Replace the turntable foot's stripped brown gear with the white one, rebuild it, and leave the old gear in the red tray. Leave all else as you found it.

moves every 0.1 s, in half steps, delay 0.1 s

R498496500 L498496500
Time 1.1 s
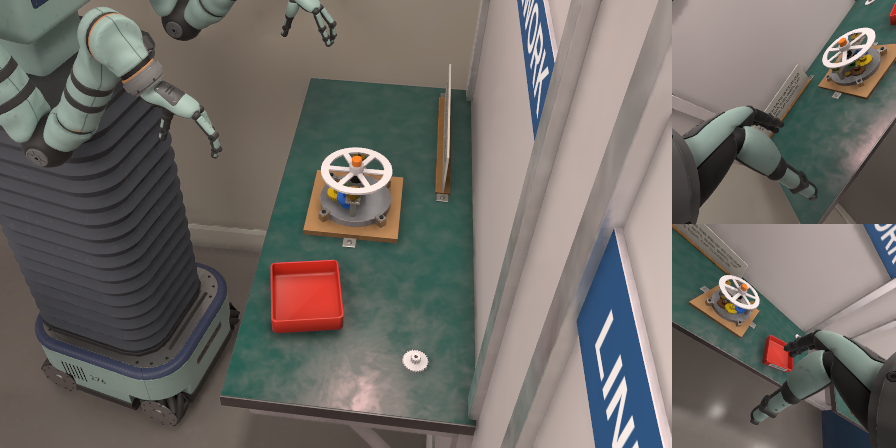C544 R441672478500600501594500466081t513490603i518589604m503590605e375685494 L486679576500600500406500534081t513510603i518411604m503410605e416685605

hold
Re513506509 Le506508492
Re521512517 Le511514485
Re521512517 L498498500
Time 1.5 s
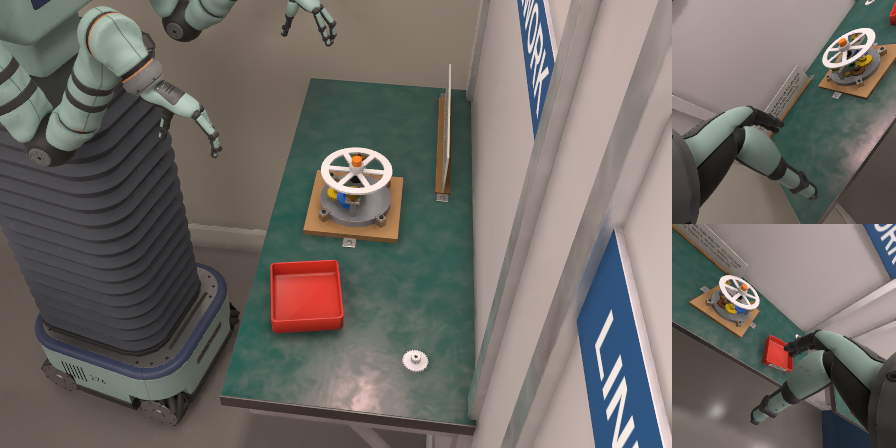C544 R441672478500600501594500466081t513490603i518589604m503590605e376685495 L486679576500600500406500534081t513510603i518411604m503410605e416685604

hold
R498496500
hold
hold
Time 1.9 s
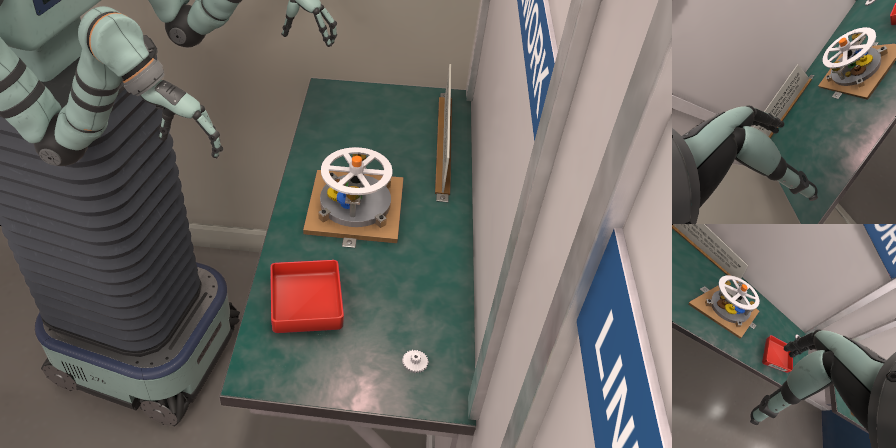C544 R441672478500600501594500466081t513490603i518589604m503590605e378687498 L486679576500600500406500534081t513510603i518411604m503410605e417687602

hold
hold
hold
Li501500500
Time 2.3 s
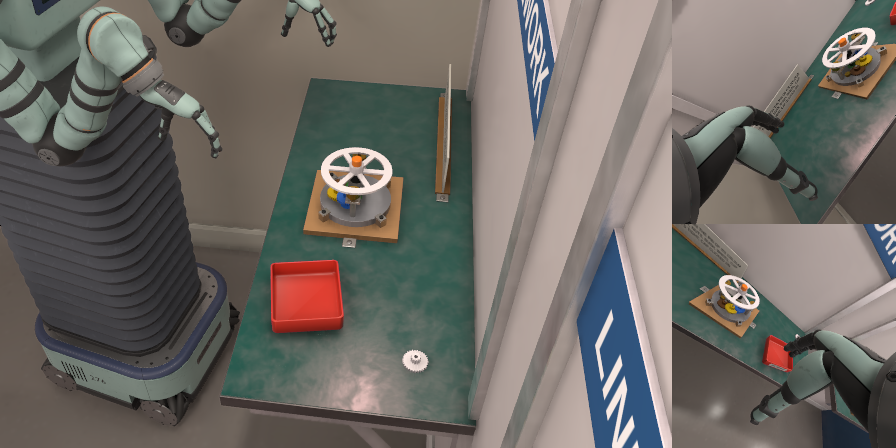C544 R441672478500600501594500466081t513490603i518589604m503590605e378687498 L486679576500600500406500534081t513510603i518411604m503410605e417687603

Li502500500m501500500
Lm502500500
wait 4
R506508500500496500500e491506471 L502502491t500498501i500505501m500502500e504500509
R517520504500488500500e480508437 L505508480500504500500t500493501i500510501m500508500e509498520
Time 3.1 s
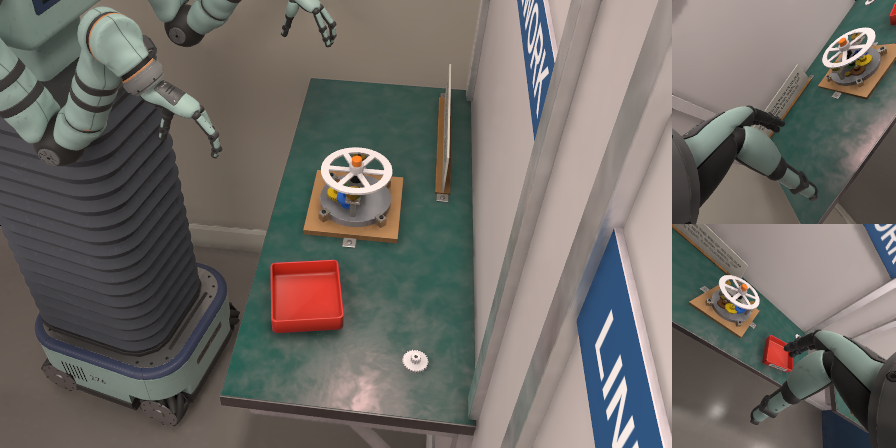C544 R441672478500600501594500466081t513490603i518589604m503590605e378687498 L486679576500600500406500534081t513510603i520411604m505410605e417687603

R535526508500478500500e482500405 L511510462500506500500t500488501i500514501m500512500e520494532
R550530510500470498500e490486387 L517512444500508498500t500488501i500512500m500512500e536484538
R559534512501466498500e499478397 L524514424500512498500i500511500m500512500e551476532
R563534513502464500500e512474431 L531514410498514500500t500494499i500511500m500512500e554472501
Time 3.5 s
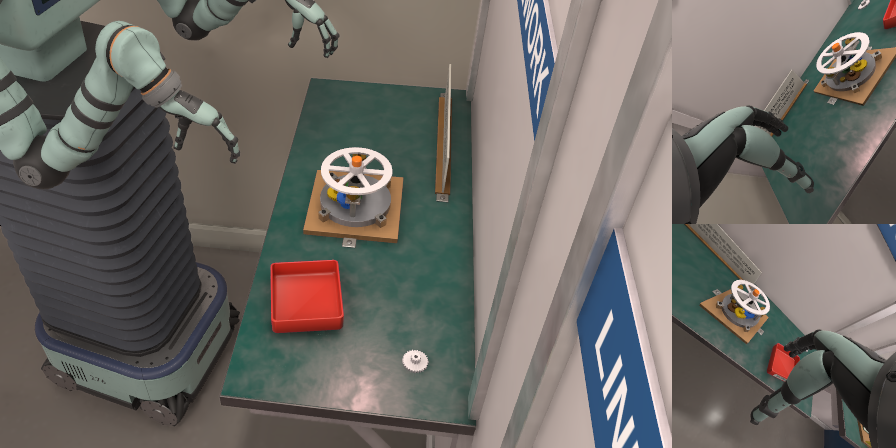C544 R449678480500600499598500480081t513490603i518589604m503590605e375686479 L489682568500600500407500538065t513501605i520425606m505421605e422686609

R565534512502462500500 L533514403498514500500t500497498i500505500m500512500e548472469
R564534515501460498500 L532512399498516499500t500493499i500505500m500505500
R564534515501462498500 L532512397498516499500t500490500i500503500m500505500
R566534514501462498500 L531510395498516499500t500496500i500504499e555454464
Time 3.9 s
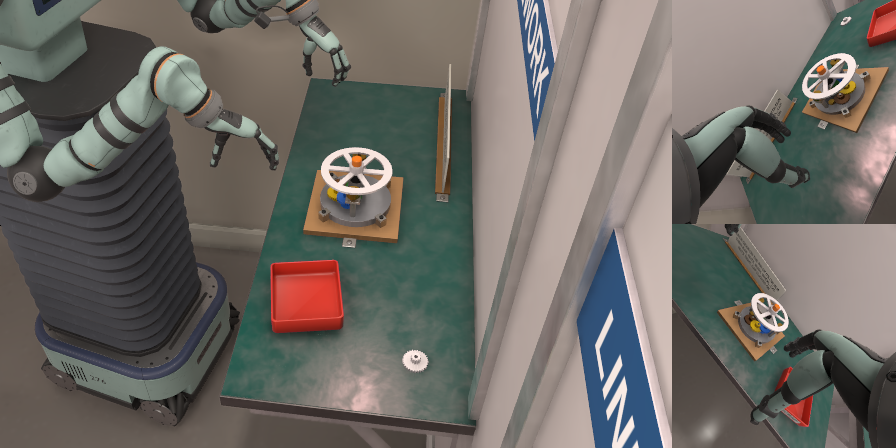C544 R465688483499600500599501512081t513490603i518589604m503590605e382680467 L497686544499600501413499549045t513492604i520434606m505434605e435678601

R566534514501462498500 L534510397498516499500i500502500e557448463
R566532514500462498500 L534512399498516499500t500497500e552444454
R562530515500464498500 L532514399498516499500t500492499i500503500m500503499e551436448
R555526515501466498500 L531514403498516499500t500498500i501500500m501500500e548428445
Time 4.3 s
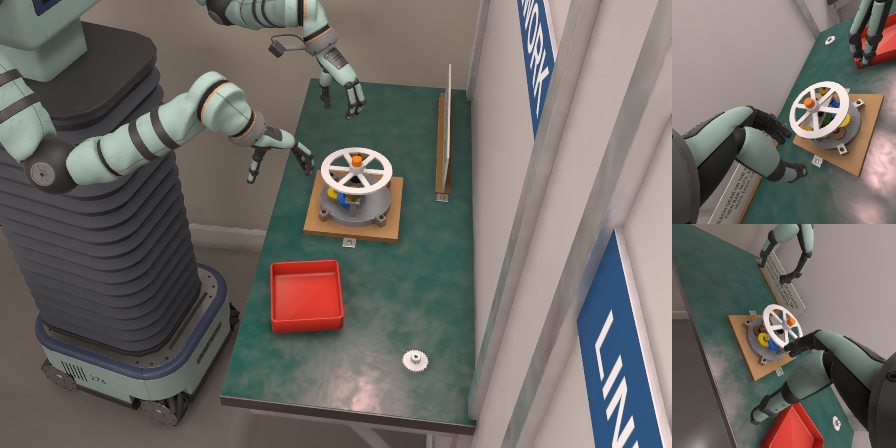C544 R478695485499600500593501537081t513490603i518589604m503590605e390675467 L504689524499600501419499558039t513489605i520437605m505437605e445668594

R540522511500476498500 L527512419498514499500t500497500i500501500m500501500e531438443
R523516509500486498500 L522512439498510499500t500501500i500498500m500499500e514454443
R510504506 L512514458498506499500i500499500e503468454
R500498502500498498500 L506514474498504499500m500499500
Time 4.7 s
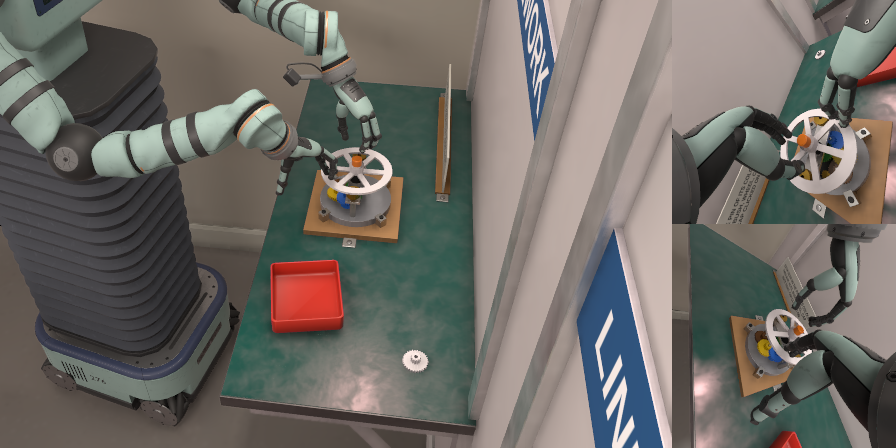C544 R488701487499600500585501553081t513490603i518589604m503590605e398669469 L511694506499600501425499566034t513484604i520438605m506438605e452655582

L501512487
L498512499
R499496502 L496506501500500498500
hold
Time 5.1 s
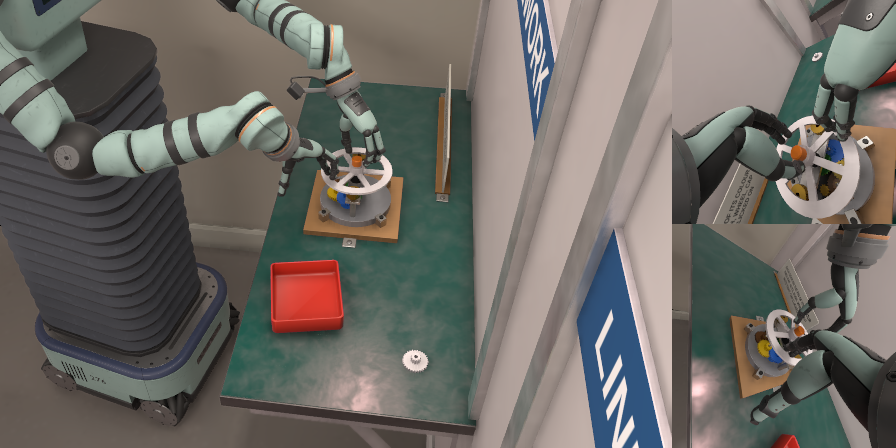C544 R488701487500600500584500554081t513490603i518589604m503590605e398669469 L512697502500600500426500567035t513485604i520437605m505437605e451653578

hold
L499496502
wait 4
R499496502 L497494503
R497494503 L495494503
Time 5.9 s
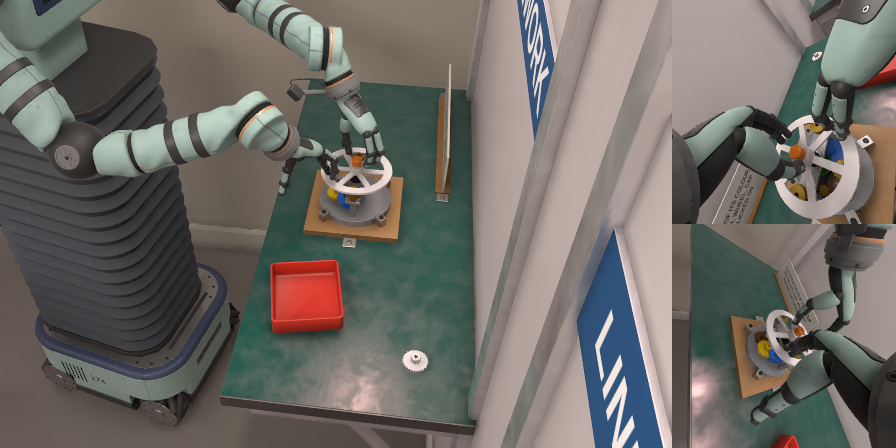C544 R488701487500600500584500554081t513490603i518589604m503590605e398669469 L512698502500600500426500567035t513485604i520437605m505437605e451653578

L495494503
hold
hold
L495506503t500499500i500502500m500501500
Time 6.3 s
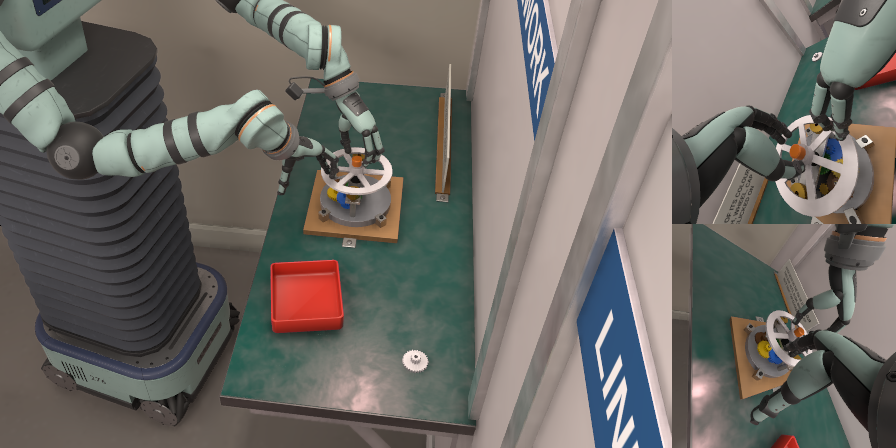C544 R488701488500600500584500554081t513490603i518589604m503590605e398669469 L511697502500600500426500567035t513485604i520437605m505437605e451654578

R499500502500498498500 L493514504t500495500i500505500m500505500
R497502503
Li500505500m500505500
R498500500 Lt500496500i500505500m500505500
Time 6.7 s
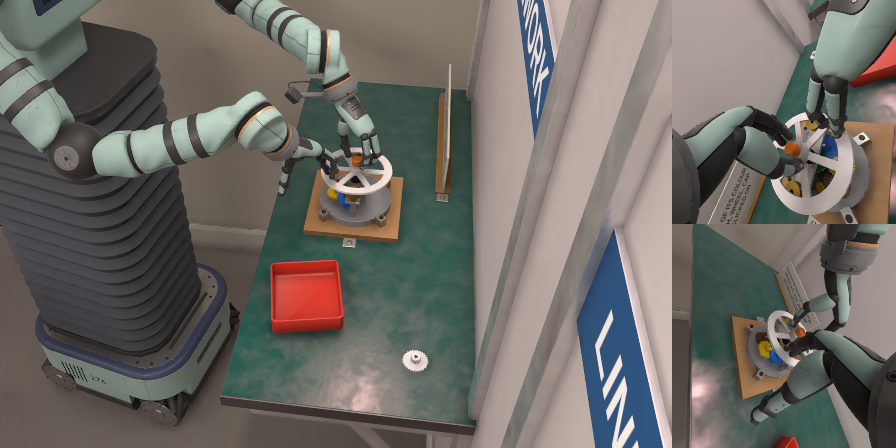C544 R488701488501600500584500555081t513490603i518589604m503590605e398670469 L511700503500600500426500567026t513480604i520442605m505442605e450655579

R498502500 Li500505500m500505500
Lt500496500i500505500m500505500
R497500503 Lt500496500i500505500m500505500
R497500503 Lt500496500i500502500m500505500
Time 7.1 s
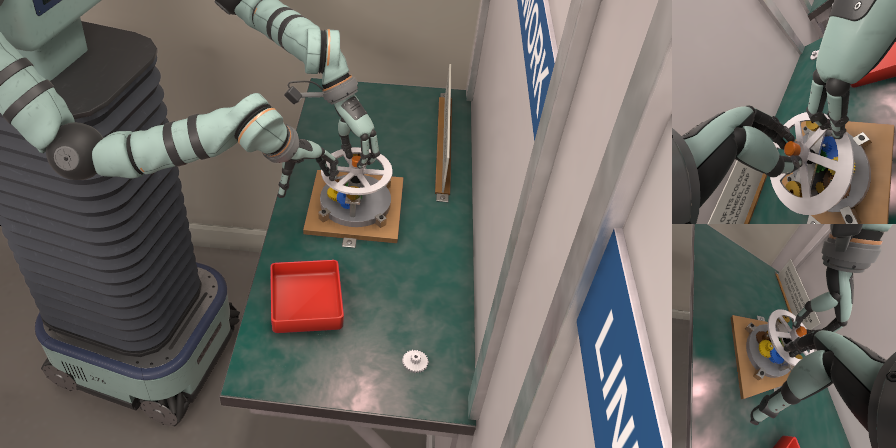C544 R488702488501600500584500555081t513490603i518589604m503590605e398670469 L511700502500600500426500567018t513477604i520446606m505447605e450655579

Lt500496500i500500499m500501500
R499498502 L497498503t500496500i500499500m500499500
R497498503 Lt500499499i499503499m500502499
R497498503 Lt500493498i499507499m500506498
R498500500 Lt501488496i498510497m499510496
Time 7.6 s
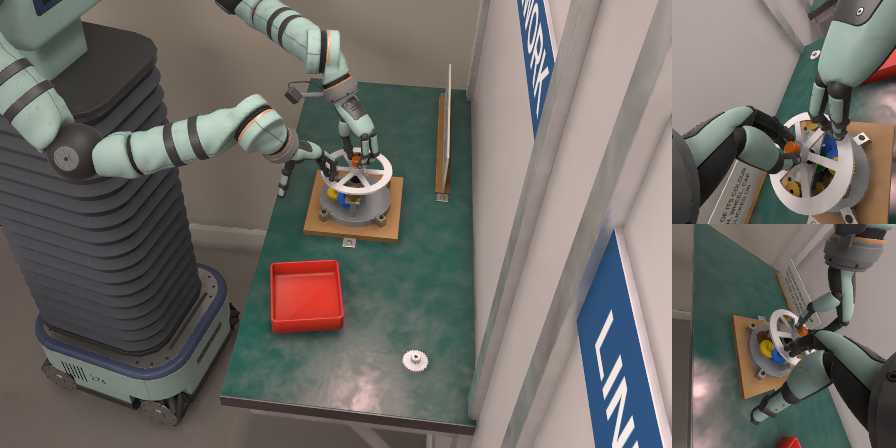C544 R488703488501600500584500555081t513490603i518589604m503590605e397670469 L511700503500600500426500567015t513474605i520446606m506447606e450655579

R498502500 L496494501t501487496
R499504502 L497490503t501486495i499509497
R499504502 L497490503
R497506503500500500500
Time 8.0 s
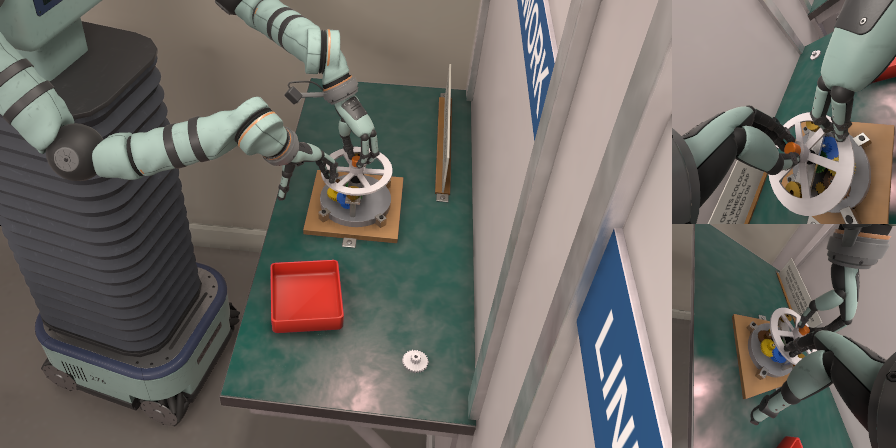C544 R488704488501600500584500554081t513490603i518589604m503589605e397670469 L511699502500600500426500567011t513473604i520448605m505450605e450655579

R496508501
R498508500 Lt501492498i498506498m500505498
Lt501491497i498507498m500507497
Lt501489497i498508498
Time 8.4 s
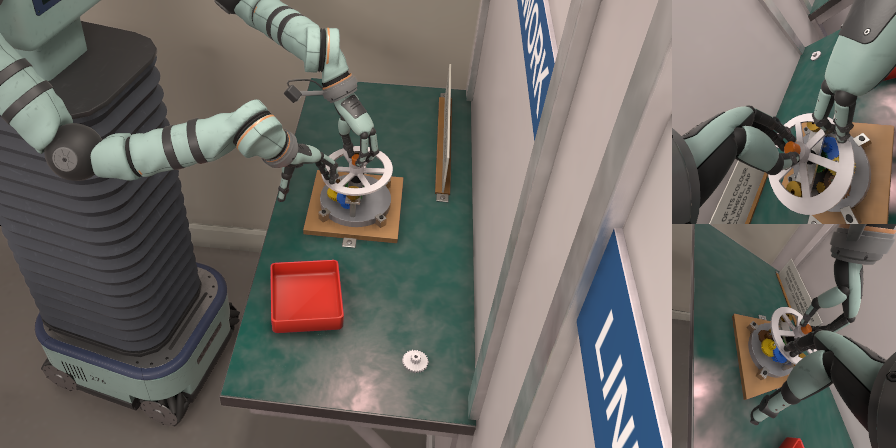C544 R488705488502600501584498554081t513490603i518589604m503590605e397671470 L511699502500600500426500567011t513472604i521448605m505449605e451655579

Rm500500501 L499496502t501487496i498509497m500508497
hold
hold
R497490503 L499484502
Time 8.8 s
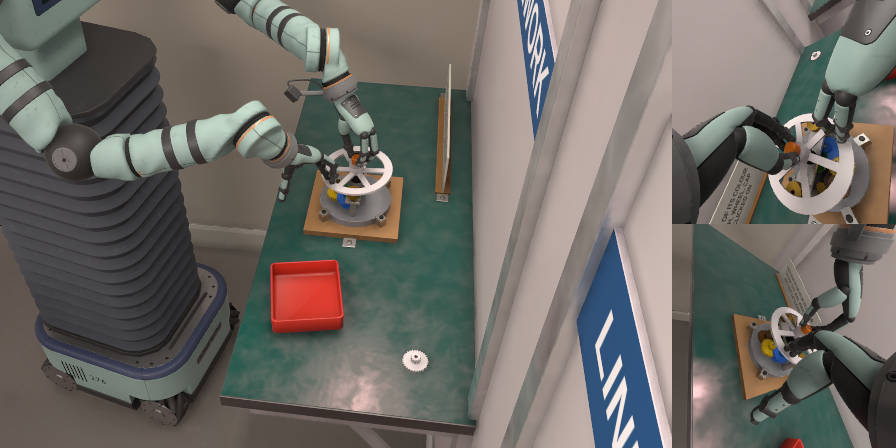C544 R488705488502600501584498554081t513490603i518589604m503590605e397671470 L511699502500600500426500567011t513472604i520448606m505449605e451655579

R494476501m500500502 L497474505
R483464498499508502500 L496468517500496500500t501489497i499508498m500507497
R464464495500516502500m500499500 L497470536500490500500t501491497i499506498m500505497
R440468490500524500500m500500499 L493482555500484500500m500505498e506518548
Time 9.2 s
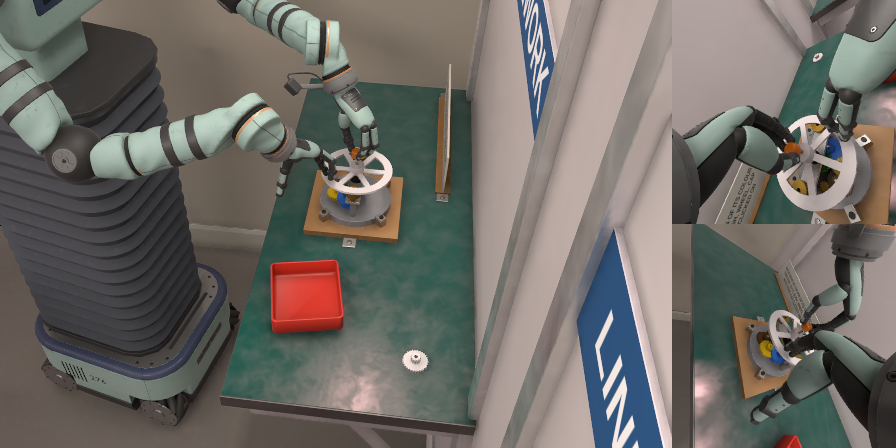C544 R487701488501600500585499552081t513490603i518589604m503590606e396671468 L511695504500600500425500566011t513473604i520449605m505450605e451655581

R425474488500530500500m500500499 L490496568500480500500t501489497e503526559
R420480487500534502500 L492512574500478500500t502486496i499507498m500506498
R420486485500534502500e435534504 L494528576500478502500t502485495m500507497
R422488485500534502500 L496548575500478502500i498508497
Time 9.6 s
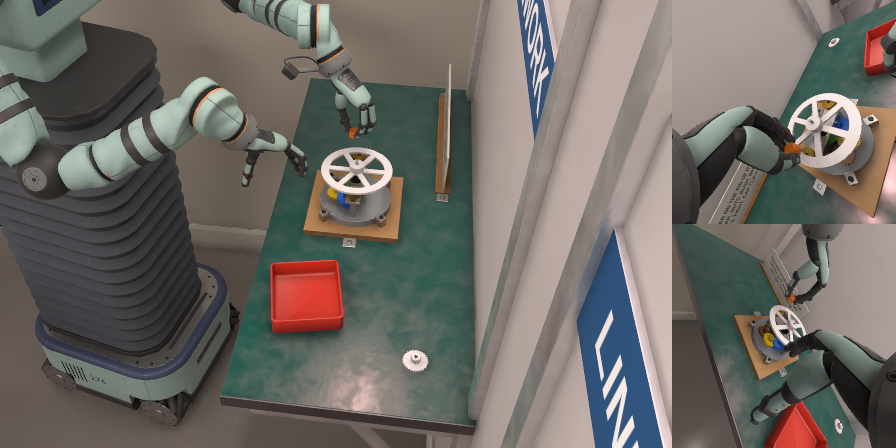C544 R472695485501600500595499533081t513490603i518589604m503590605e383678466 L509694518500600500416501555011t513474604i520449605m505450605e451662593

R422488485500534502500 L495568571500478500500t501488496i498507497m500506497
R420490485500534500500 L494586559500482500500t501491497i498506498m500505498
R422490485498534500500 L496592542500486500500
R437490487499528502500 L498586523t501490497
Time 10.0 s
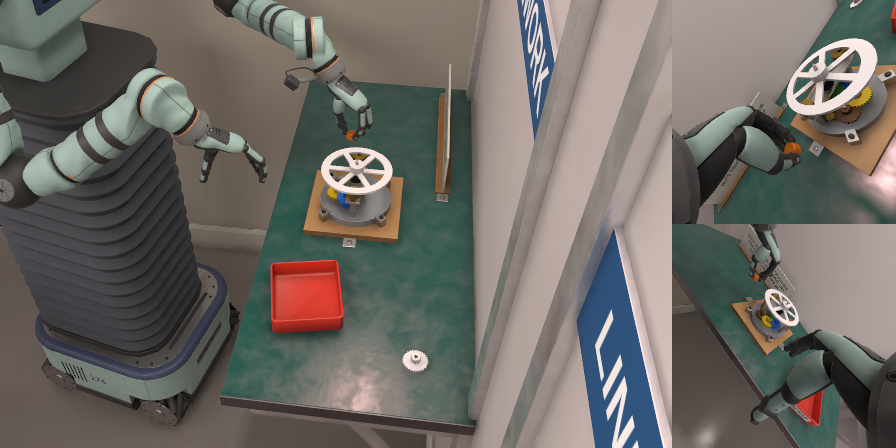C544 R454693482501600501600499507081t513490603i518589604m503590605e367685468 L509709533500600500409500541011t513474604i520449605m505450605e444670603

R457492492500520502500 L498574507t501489497
R476496496 L498550500t501487496i499507498
L498524499t502486495m500506497
L498508500t501487496
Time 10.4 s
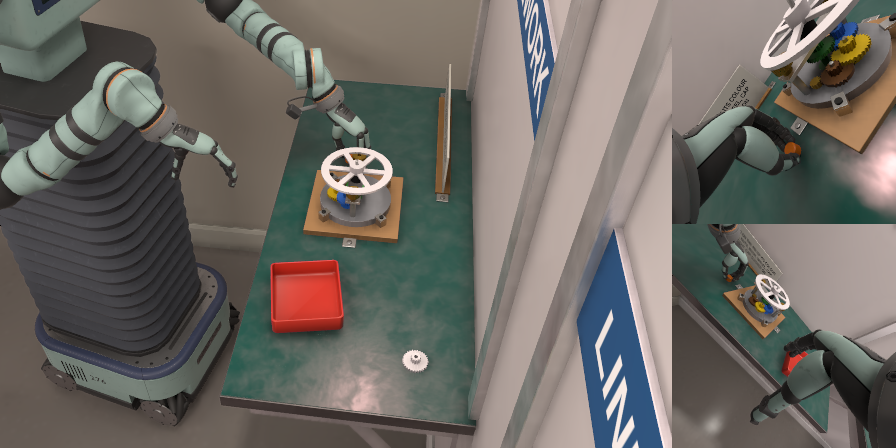C544 R444692479501600500600499491081t513490603i518589604m503590605e360688470 L508726536500600500407500538012t513474604i520449605m505450605e441673603

Lt501490497i499506498m500504498
Lm500505498
hold
Lm500505498
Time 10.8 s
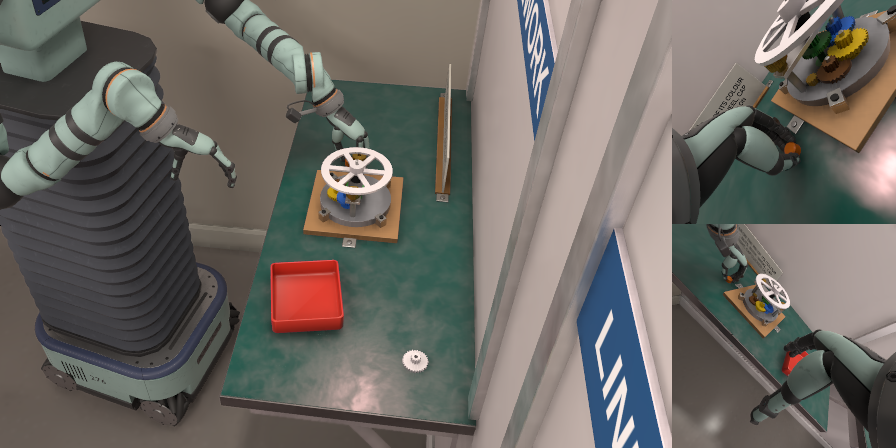C544 R444692479500600500600500492081t513490603i518589604m503590605e360688470 L508727536500600500407500538012t513474604i520449605m505450605e441673603

hold
L500498500
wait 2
Lt501492498i499504499m500503499
L500498500500498500500t500497500i500501500m500501500
Lt500501500i500499500m500499500
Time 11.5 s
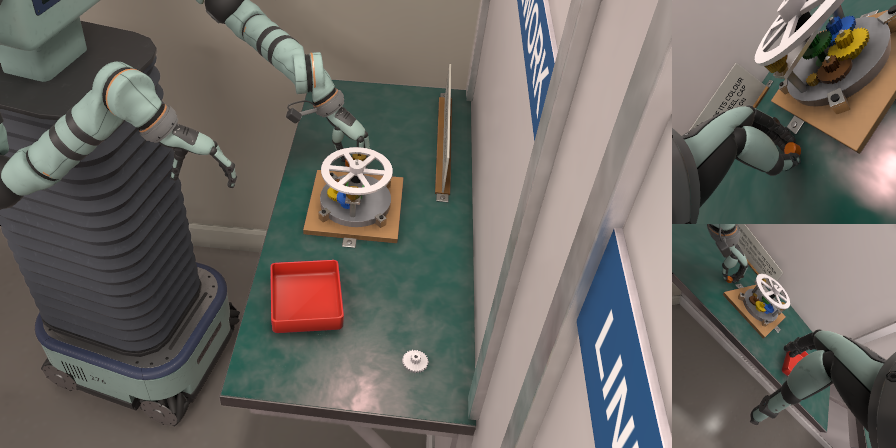C544 R444692479500600500600500492081t513490603i518589604m503590605e360688470 L509727535500600500407500538012t513474604i520449605m505450605e441673602

L498496500500502500500t500501500i500499500
Lt500501500i500498500m500498500
L499492502t500502500i500497500m500497500
L499482502t500506500i500493500m500492500
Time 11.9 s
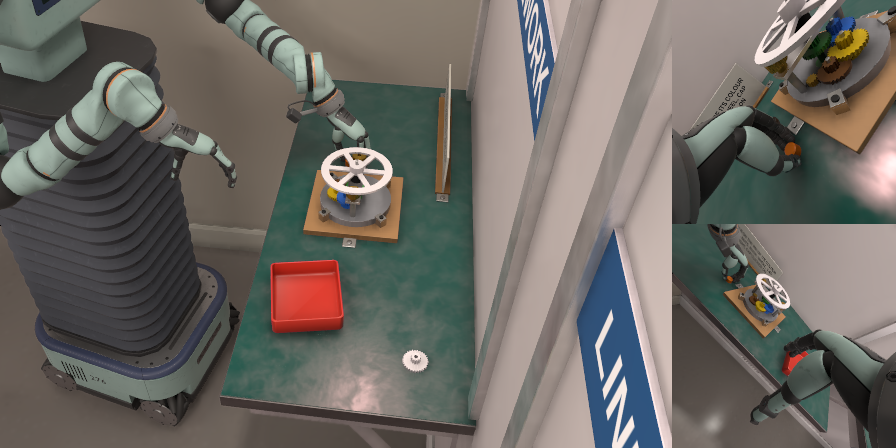C544 R444692479500600500600500492081t513490603i518589604m503590605e360688470 L509727535500600500408500538016t512476604i520447606m505448605e441673602

L497472503t500510500i500489500m500488500
L495462514t500508500
L493458529
L489458556500502500500e499500560
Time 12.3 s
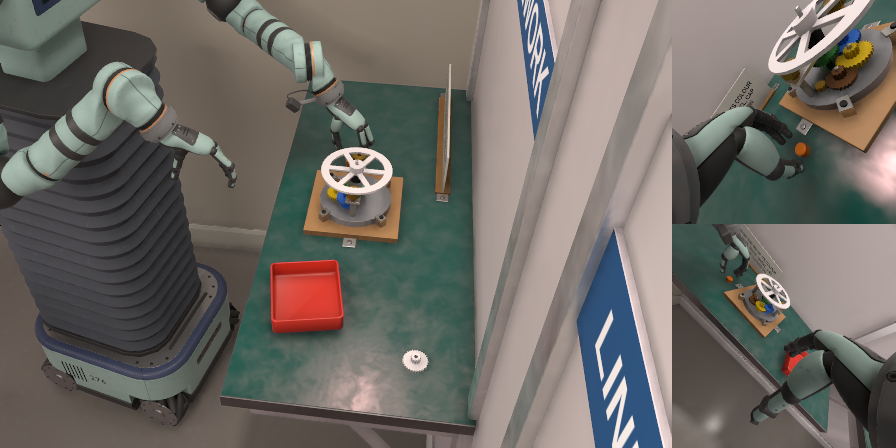C544 R444692479500600500600500492081t513490603i518589604m503590605e360688470 L508720538500600500408500538035t512484604i520437606m505437605e441673605

L486458582500504500500
L483460597500506500500
L483462603
L481464604500504502500
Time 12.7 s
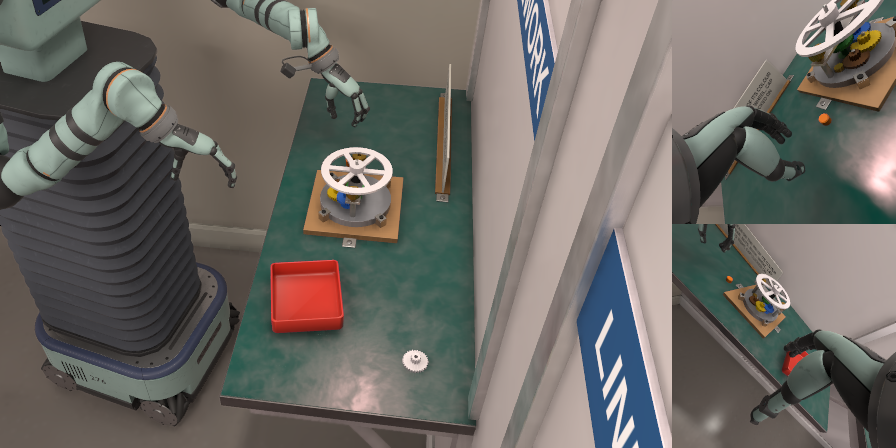C544 R444692479500600500600500492081t513490603i518589604m503590605e360688470 L505711559500600500409501541037t512486604i520436606m505436605e438673627

L481464604500506502500
L483464603500506500500
L483464603500504500500
L481464606500504502500
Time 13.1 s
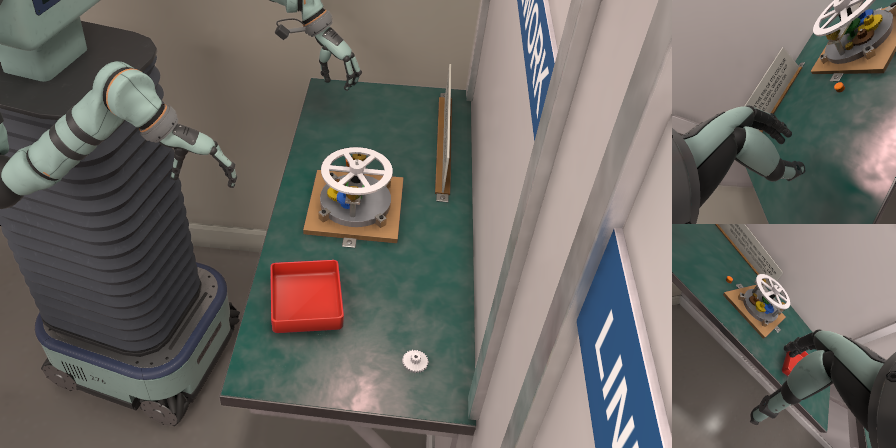C544 R444692479500600500600500492081t513490603i518589604m503590605e360688470 L502704579500600500410501544037t512486604i520436606m505436605e433669642

L481462604500506502500
L497496503498500500500
hold
hold
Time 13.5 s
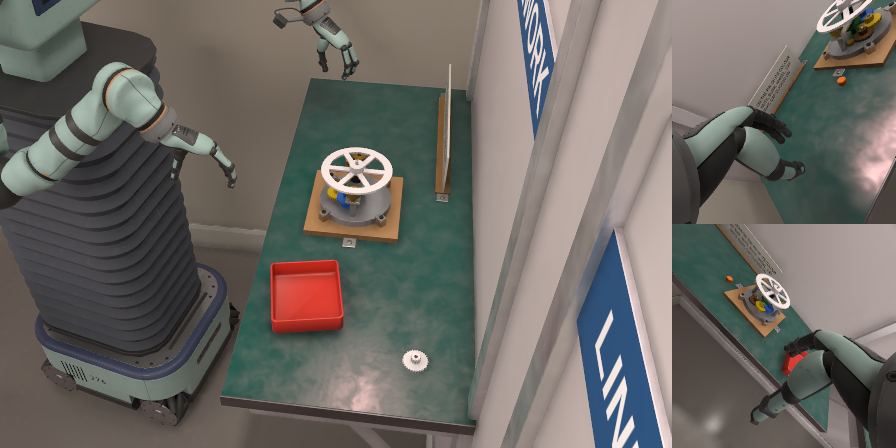C544 R444692479500600500600500492081t513490603i518589604m503590605e360688470 L501703582500600499411501545037t512486604i520436606m505436605e431666648

hold
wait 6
R504494516 L499490490
R508492531 L499480473
R513488542 L498474459
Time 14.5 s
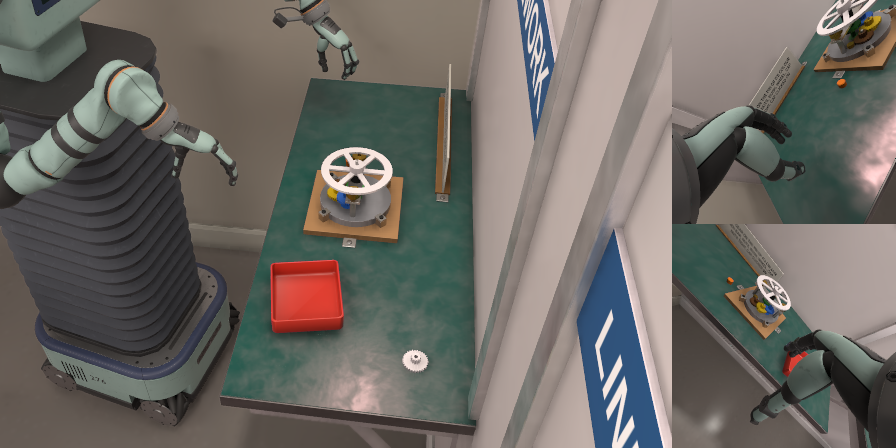C544 R445692481500600500600500492081t513490603i518589604m503590605e361688471 L501702580500600499411501545037t512486604i520436606m505436605e431666648

R516488548 L497466447
R515488544e527496510 L496464441
R508490533e522492488 L496464443
R502494516e512494489 L496468452
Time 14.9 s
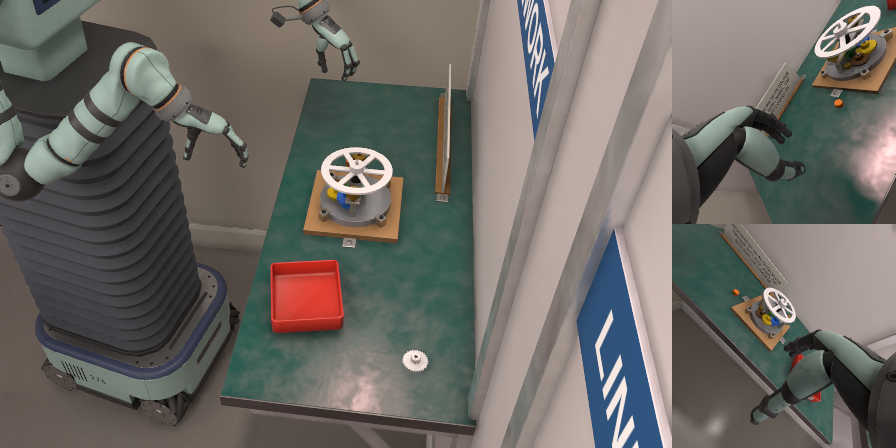C544 R449690491500600500600500492081t513490603i518589604m503590605e367688475 L501695569500600499411501545037t512486604i520436606m505436605e437667640

L495476464
L495486481
hold
hold
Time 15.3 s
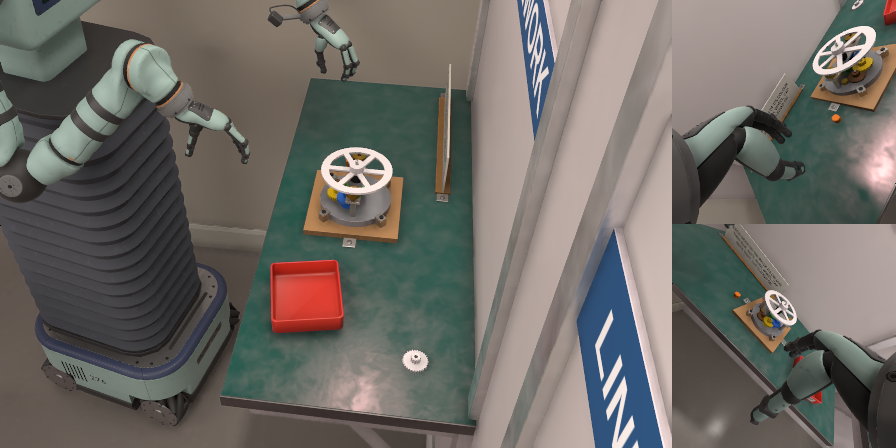C544 R449689492500600500600500492081t513490603i518589604m503590605e368687474 L500691562500600499411501545037t512486604i520436606m505436605e441666634

hold
R498498500
hold
R498498499 L498496499
hold
R498498499
hold
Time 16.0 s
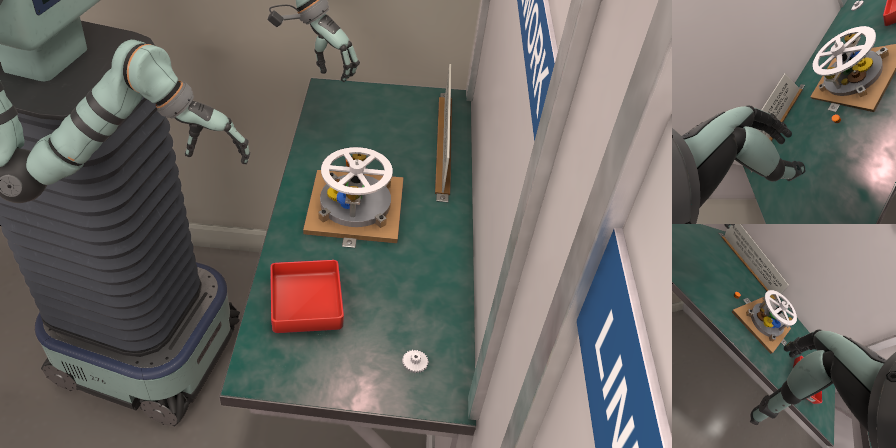C544 R449690492500600500600500492081t513490603i518589604m503590605e368687474 L500691563500600499411501545037t512486604i520436606m505436605e441666634

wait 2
B502496500
B505489501
B509482503
B513475504
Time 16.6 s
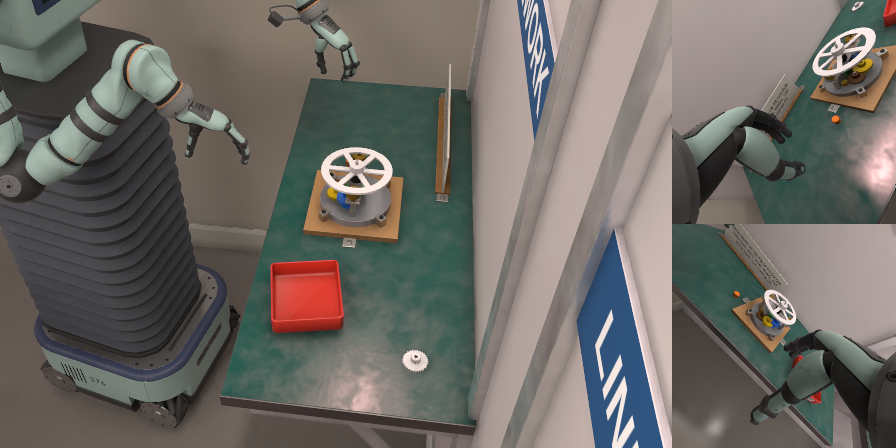C544 R449689491500600500600500492081t513490603i518589604m503590605e368687471 L500691561500600498411501545037t512486604i520436606m505436605e441666632

B517468505
B520461506
B523456507
B525451507
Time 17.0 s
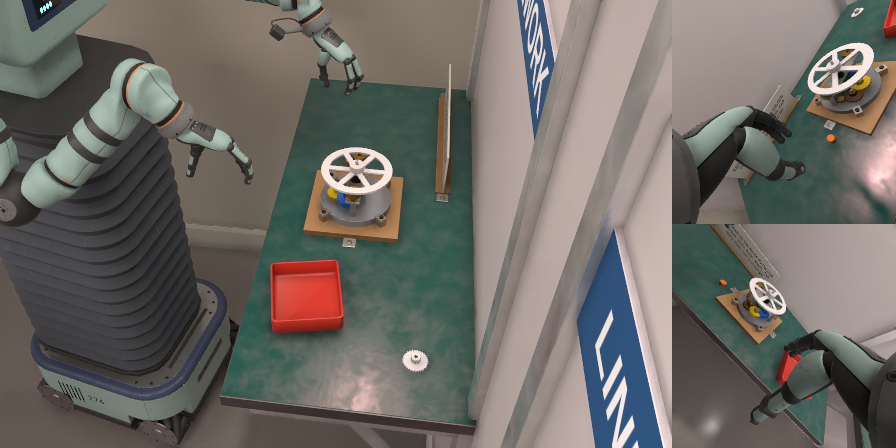C544 R452690476500600500600500493081t513490603i518589604m503590605e371687456 L502691547500600499410501543037t512486604i520436606m505436605e442666617

B527447508
B529444509
B531442509
B532440509
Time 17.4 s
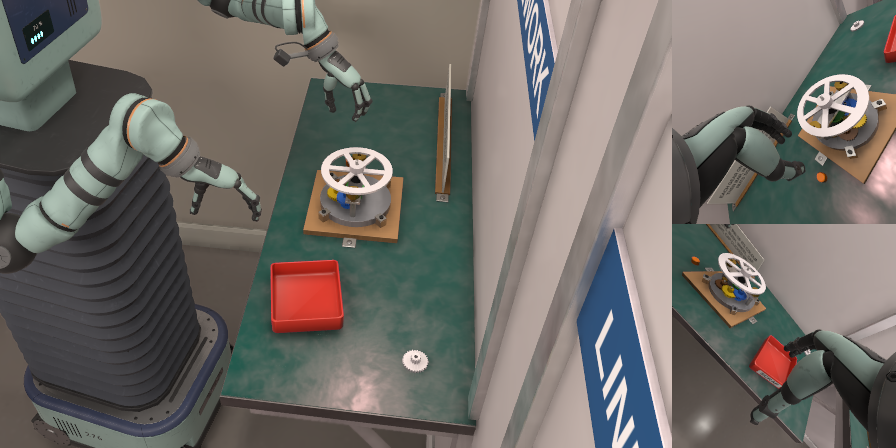C544 R457690453500600500600500496081t513490603i518589604m503590605e377687430 L506691525500600499409501541037t512486604i520436606m505436605e444666594

L500498498 B532439509
B531439509
B531440509
B530442509
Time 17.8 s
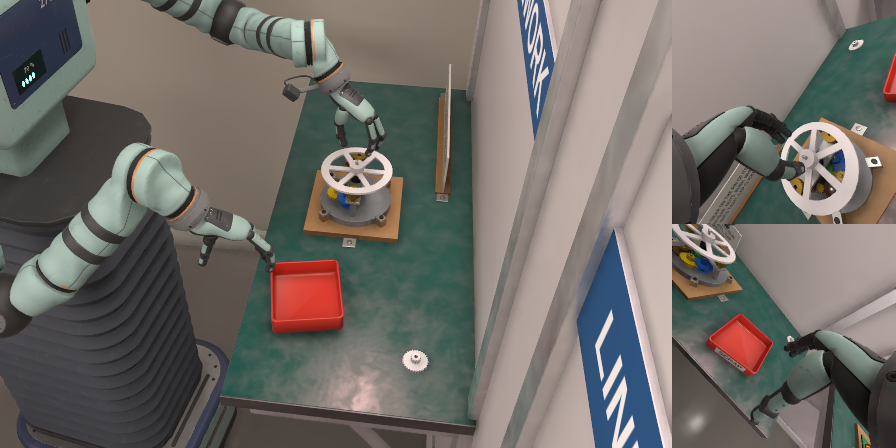C544 R466690421500600500600500499081t513490603i518589604m503590605e387687393 L512691495500600499408501538037t512486604i520436606m505436605e448666559

B528446508
B526450508
B524454507
B521459506
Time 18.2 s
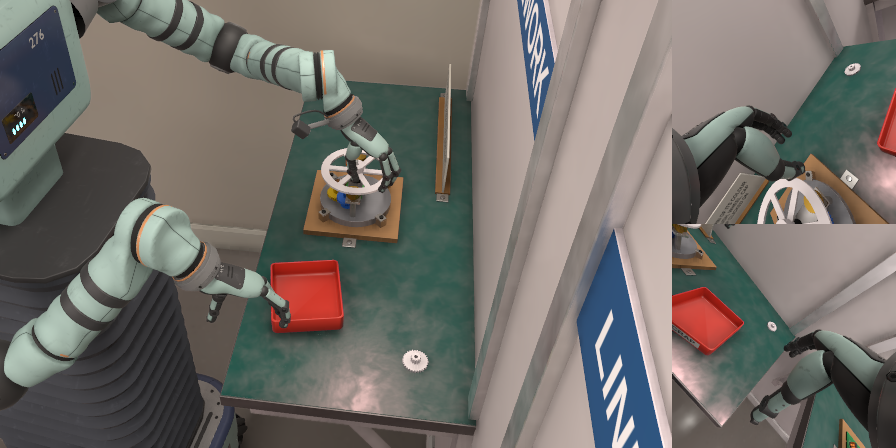C544 R472690400500600500600500501081t513490603i518589604m503590605e393687374 L516691474500600499407501536037t512486604i520436606m505436605e450666541

B518465505
B515472505
B511479504
B507486502
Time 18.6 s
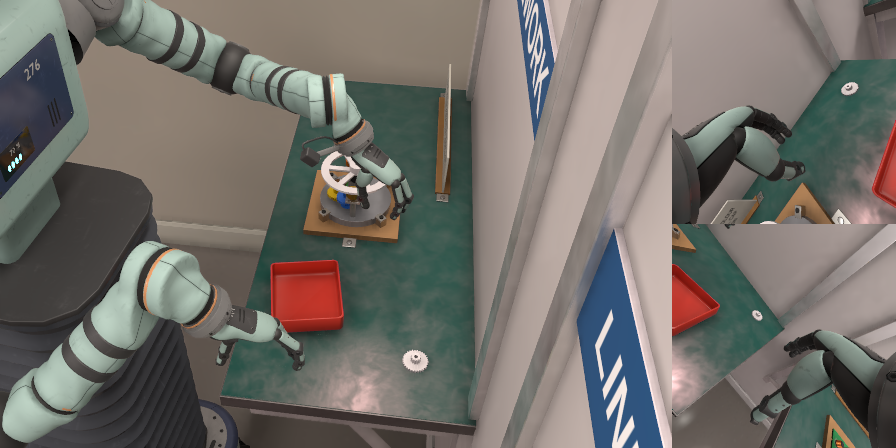C544 R477690383500600501600500503081t513490603i518589604m503590605e398687357 L520691459500600499406501534037t512486604i520436606m505436605e453666525

B503493501
hold
hold
hold
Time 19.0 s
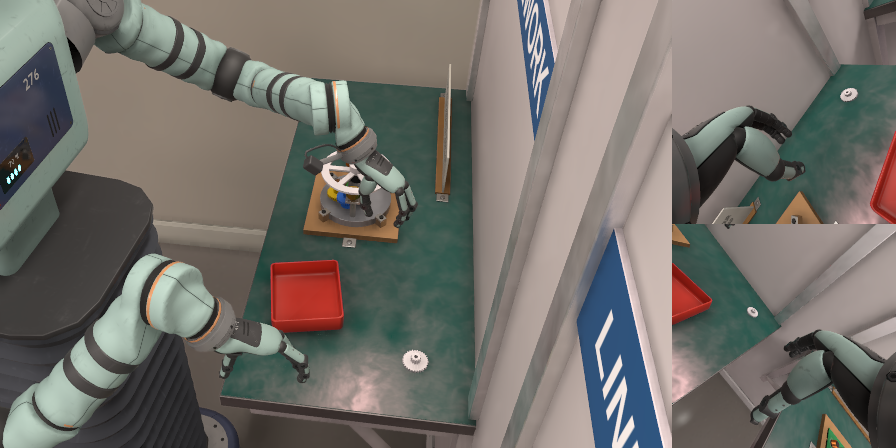C544 R478690380500600500600500504081t513490603i518589604m503590605e400687353 L521691456500600499406501534037t512486604i520436606m505436605e453666521

hold
hold
hold
hold
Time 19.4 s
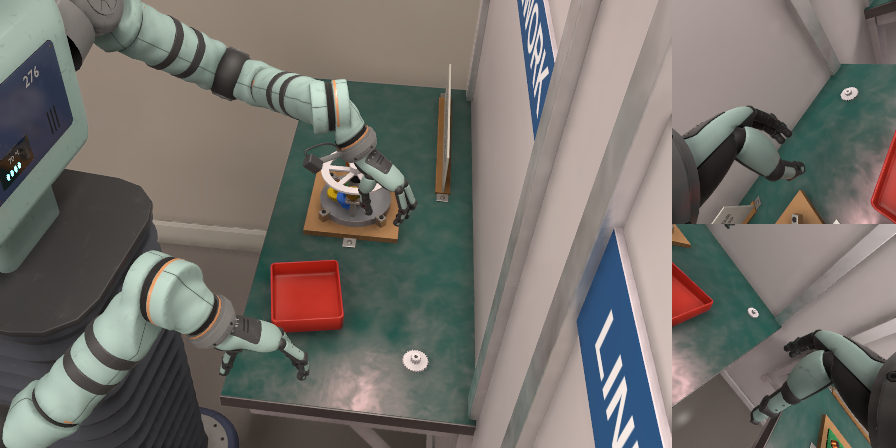C544 R478690381500600500600500503081t513490603i518589604m503590605e400687353 L521691456500600499406501534037t512486604i520436606m505436605e453666521

hold
hold
L495498512
L492500527
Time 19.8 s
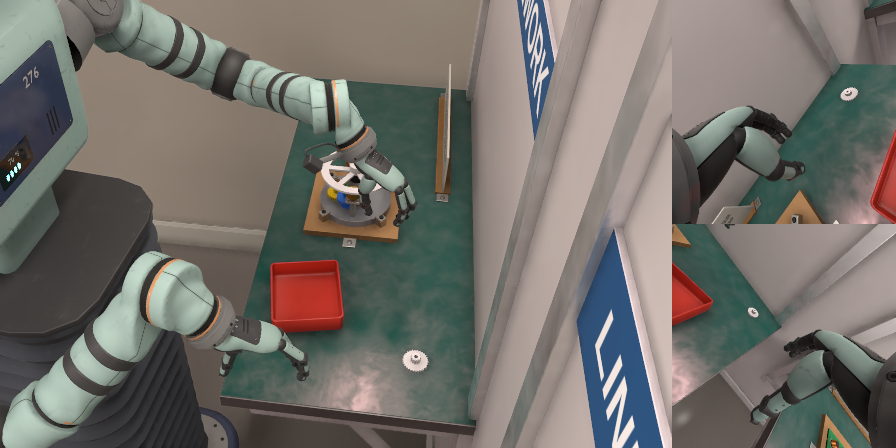C544 R478690381500600500600500504081t513490603i518589604m503590605e400687353 L521691456500600499406501534037t512486604i520436606m505436605e453666521

L488500552500502500500
L482500575
L479502588502502500500
L478504594
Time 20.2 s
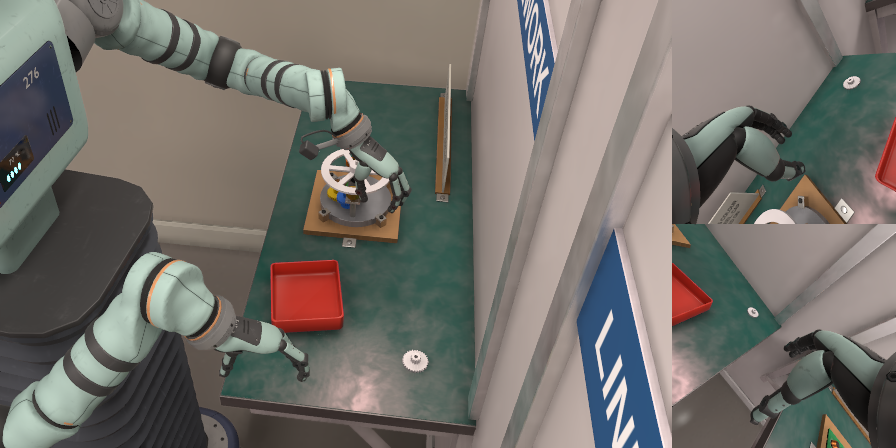C544 R478690380500600500600500504081t513490603i518589604m503590605e400687353 L518692467500600499406501535037t512486604i520436606m505436605e448665530

L478504594500502500500
L478506592500502500500
L479510590502502501500e446476547
L481512581502502501500e452480537
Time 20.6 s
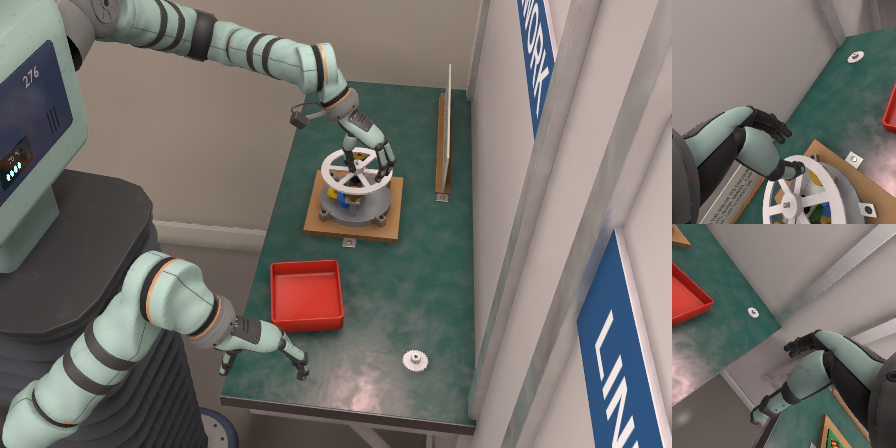C544 R478690381500600500600500504081t513490603i518589604m503590605e400687353 L514694488501600499407501536037t512486604i520436606m505436605e435659544

L486516557e465490523
L490520533
L496522516
L497520503
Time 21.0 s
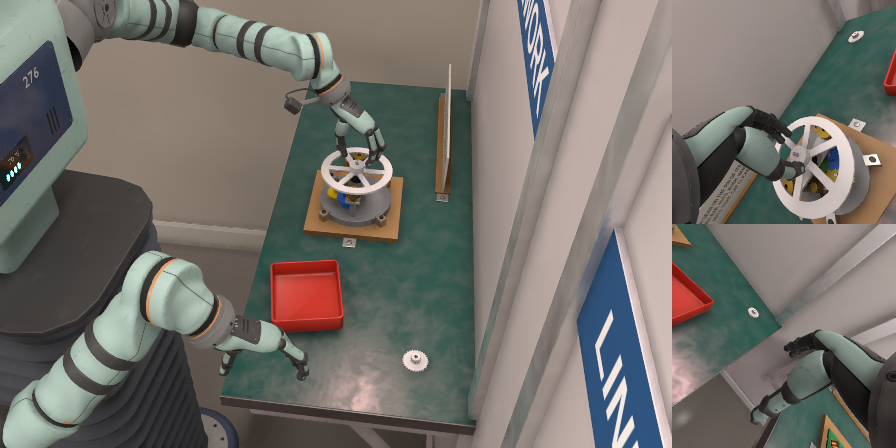C544 R478690381500600500600500504081t513490603i518589604m503590605e400687353 L511698502500600500407500537037t512486604i520436606m505436605e427656550

L498512499
L498502499
hold
hold
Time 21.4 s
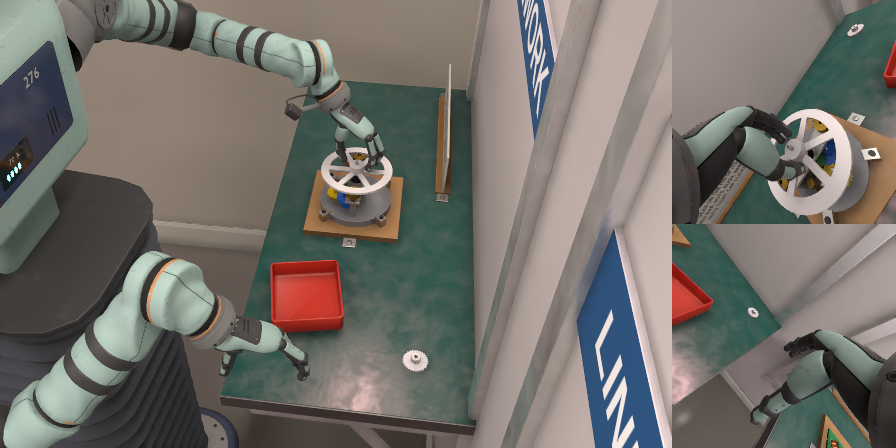C544 R478690381500600500600500504081t513490603i518589604m503590605e400687353 L511702503500600500407500537037t512486604i520436606m505436605e426658549

hold
L499502496t501494500i500506500m500505500
L499506496
L497504497500502500500i500506500m500505500
Lt500496500i500506500m500505500
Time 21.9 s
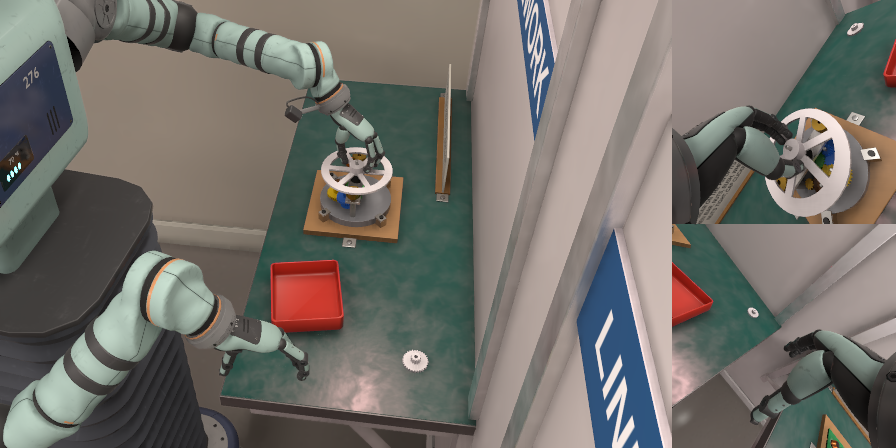C544 R478690381500600500600500504081t513490603i518589604m503590605e400687353 L511703503500600500407500537030t513482604i520440606m505439605e426659548

Lt500496500i500506500m500505500
Lt500496500i500507500m500505500
Lt500501500i500501499m500503500
Lt500491498i499506498m500504498
